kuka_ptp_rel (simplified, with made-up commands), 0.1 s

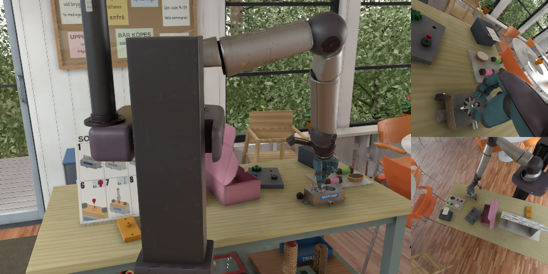R joints 88 78 31 90 -44 -7 -22, 370 -432 77, 2 -3 -100, 94 -34 3, 20, tips 15 29 124, 23 64 125, 6 64 125, -10 40 66, -22 39 60. Torso joints 907. Base. Camera -823 -139 589, 96 8 -28, 8 -100 -2

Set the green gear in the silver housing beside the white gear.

PTP_REL {A1 -2.01, A2 -3.51, A3 -1.27, A4 2.24, A5 4.39, A6 -0.66, A7 2.96}
GRIP(23.6)
